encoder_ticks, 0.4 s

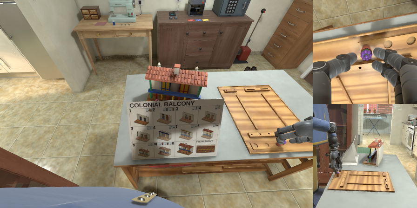R joints 109 67 -123 118 -67 -6 37, 653 -448 853, 14 3 -99, -19 98 1, 32, tips 0 -28 176, 15 26 178, -15 26 178. Torso joints 668. Base. Camera 127 21 1480, 60 25 -76, 38 -93 -1
3289,2815,652,3390,1290,1984,2469,32,0,-28,176,15,26,178,-15,26,178,668,0,0,2048

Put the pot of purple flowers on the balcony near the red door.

3259,2812,649,3384,1317,1956,2466,31,0,-27,176,15,26,178,-15,26,178,668,0,0,2048
